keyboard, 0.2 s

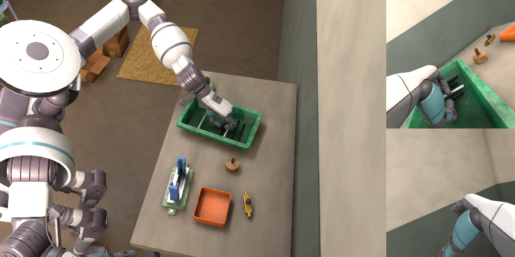R -118 794 221, 83 53 17, 40 -35 -85, 119, tips 21 -14 152, 30 130 154, 6 130 155. L 127 1111 912, 17 98 -8, -90 19 38, 4, tips 24 -41 133, 27 -76 135, 9 -55 93. Base. Camera 1122, 0 78 63, 100 0 0

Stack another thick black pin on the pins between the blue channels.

L> a2 f2 w1 x1
